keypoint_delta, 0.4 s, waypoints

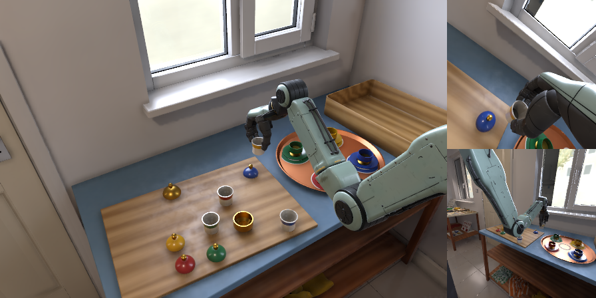R 93 660 915, -1 100 0, -47 -1 88, 42, tips 20 25 149, 31 86 150, 8 86 150, -13 52 67. Base. Camera 1543, -3 60 80, 100 4 0

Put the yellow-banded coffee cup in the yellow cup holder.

R634502571488500508519501489t501508499i499496499m500497500r500500500 B500500500
